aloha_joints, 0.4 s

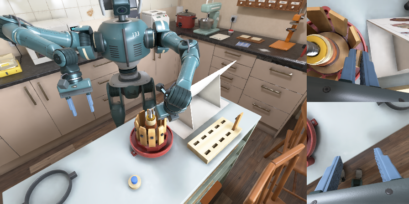R joints 128 46 -125 111 -81 64 49, 484 -198 203, 30 6 -95, 18 -98 0, 55. L joints 95 12 -108 42 -54 107 -138, 521 127 145, -51 -9 -86, -20 98 1, 9. Torso joints 458. Base. Camera 996 3 617, -77 13 -63, 18 98 -2
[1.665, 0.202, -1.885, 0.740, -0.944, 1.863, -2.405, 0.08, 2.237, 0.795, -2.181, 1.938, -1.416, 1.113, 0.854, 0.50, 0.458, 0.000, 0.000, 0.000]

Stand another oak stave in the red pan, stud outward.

[1.664, 0.202, -1.886, 0.740, -0.945, 1.862, -2.405, 0.18, 2.212, 0.770, -2.191, 1.892, -1.416, 1.117, 0.902, 0.37, 0.458, 0.000, 0.000, 0.000]
